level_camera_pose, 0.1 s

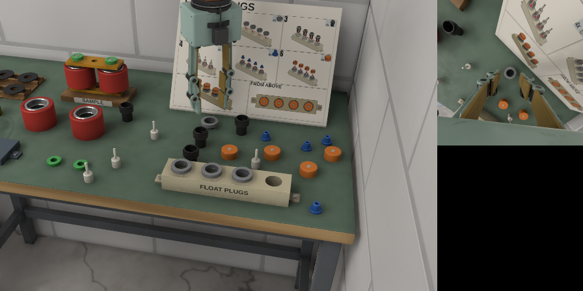R -11 582 1009, 0 100 0, 91 0 42, 58. Base. Camera 661, 1 58 81, 100 -2 0
R497646502500600500591500542058 B500500500

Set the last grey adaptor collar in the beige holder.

R497647502500600500591500542058
